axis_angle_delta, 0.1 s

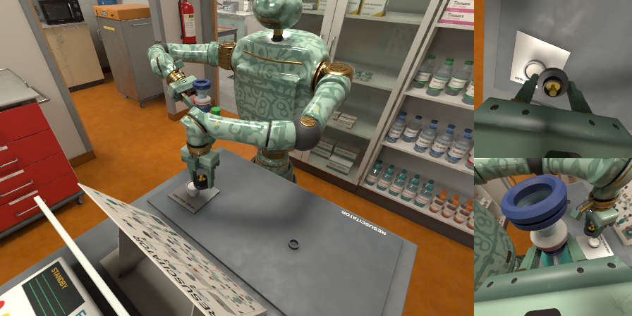R 409 -78 263, -3 86 -50, 100 4 0, 45. L 551 49 97, 1 0 -100, -17 99 0, 57. Base. Camera 925 489 625, -62 -49 -61, -63 77 2

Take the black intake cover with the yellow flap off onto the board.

right position: 0.0 0.0 0.1; rotation: 0.93 -0.37 -0.08 0.1; gripper: 3.9
left position: -0.5 2.1 -0.7; rotation: 0.03 0.03 -1.00 9.9; gripper: 5.4
base: 0.0 0.0 0.0
